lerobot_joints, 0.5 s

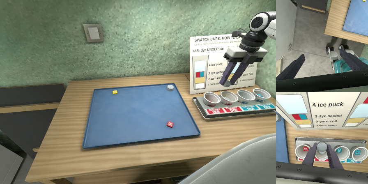R joints 65 89 -58 76 88 -97 14, 358 -641 118, 0 1 -100, -46 -89 0, 36. L joints -8 140 42 92 -36 106 -145, 342 278 426, 0 0 -100, 0 -100 0, 128. Torso joints 378. Base. Head -28 43. Camera 143 -39 492, 65 -34 -68, -47 -88 0
{"right_j1.pos": 64.7, "right_j2.pos": 89.2, "right_j3.pos": -57.8, "right_j4.pos": 75.5, "right_j5.pos": 88.2, "right_j6.pos": -96.8, "right_j7.pos": 13.8, "right_grip.pos": 28, "left_j1.pos": -8.4, "left_j2.pos": 140.2, "left_j3.pos": 42.1, "left_j4.pos": 92.5, "left_j5.pos": -36.3, "left_j6.pos": 106.3, "left_j7.pos": -145.5, "left_grip.pos": 100, "t1.pos": 378.0, "forward.pos": 0.0, "left.pos": 0.0, "turn_left.pos": 0.0, "pan.pos": -28.0, "tilt.pos": 43.0}

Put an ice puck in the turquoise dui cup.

{"right_j1.pos": 66.5, "right_j2.pos": 98.1, "right_j3.pos": -66.7, "right_j4.pos": 71.1, "right_j5.pos": 93.0, "right_j6.pos": -91.2, "right_j7.pos": 1.4, "right_grip.pos": 25, "left_j1.pos": -8.5, "left_j2.pos": 140.3, "left_j3.pos": 42.1, "left_j4.pos": 92.4, "left_j5.pos": -36.3, "left_j6.pos": 106.3, "left_j7.pos": -145.5, "left_grip.pos": 100, "t1.pos": 377.9, "forward.pos": 0.0, "left.pos": 0.0, "turn_left.pos": 0.0, "pan.pos": -28.0, "tilt.pos": 43.0}
